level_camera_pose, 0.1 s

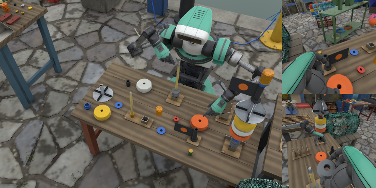R 167 1106 1240, 46 87 17, 33 1 -95, 33, tips 15 16 124, 15 82 126, 6 45 63, -10 42 56, -22 42 51. L 392 1340 1016, -41 88 25, 52 0 86, 46, tips 15 -5 125, 15 -88 125, 6 -44 74, -10 -40 66, -21 -39 59. Base. Camera 1523, -1 76 65, 100 2 0
R542777560546587517533501405033t500500500i500500500m500500500r500500500l500500500 L598835504459588525552500586046t500500500i500500500m500500500r500500500l500500500 B500500500

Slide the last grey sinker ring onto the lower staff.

R544777561546587516533501405017t502523495i502476496m500500501r499500501l501500500 Li500501500
